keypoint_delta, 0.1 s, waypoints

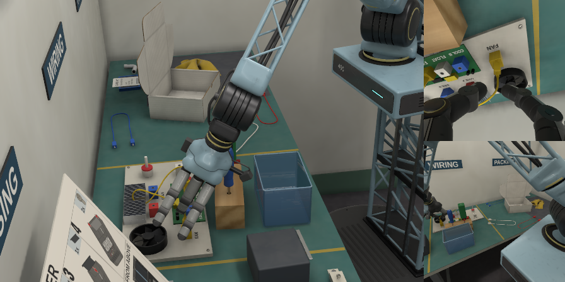R -97 783 1114, -44 89 8, -27 -5 -96, 21, tips 0 -23 176, 30 122 159, 0 21 178, -30 122 159. Base. Camera 893, -2 49 87, 100 5 0

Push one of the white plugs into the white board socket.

R471467521524506511512506525t500500500i500502498m500500500r500502498 B501500500
